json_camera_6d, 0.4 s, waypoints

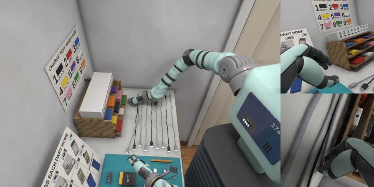R -62 40 1179, -52 -6 85, -78 44 -44, 2, tips 13 29 104, 13 49 106, 5 37 57. L -11 283 751, -17 -1 99, 84 52 15, 26, tips 13 -20 104, 18 -58 105, 4 -58 105. Base. Camera 875, 0 -70 -71
{"right": {"position": [-0.062, 0.040, 1.179], "rotation": [0.344, 0.898, 0.274, -0.783, 0.435, -0.444], "gripper": 0.002, "thumb": [0.013, 0.029, 0.104], "index": [0.013, 0.049, 0.106], "middle": [0.005, 0.037, 0.057]}, "left": {"position": [-0.011, 0.283, 0.751], "rotation": [0.513, -0.855, 0.078, 0.842, 0.518, 0.148], "gripper": 0.026, "thumb": [0.013, -0.020, 0.104], "index": [0.018, -0.058, 0.105], "middle": [0.004, -0.058, 0.105]}, "base": [0.000, 0.000, 0.000]}

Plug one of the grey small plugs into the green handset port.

{"right": {"position": [-0.060, 0.034, 1.171], "rotation": [0.347, 0.897, 0.273, -0.783, 0.437, -0.442], "gripper": 0.000, "thumb": [0.013, 0.033, 0.103], "index": [0.014, 0.043, 0.104], "middle": [0.005, 0.037, 0.056]}, "left": {"position": [-0.011, 0.283, 0.752], "rotation": [0.513, -0.855, 0.078, 0.842, 0.518, 0.148], "gripper": 0.026, "thumb": [0.013, -0.020, 0.104], "index": [0.018, -0.059, 0.105], "middle": [0.004, -0.058, 0.105]}, "base": [0.000, 0.000, 0.000]}
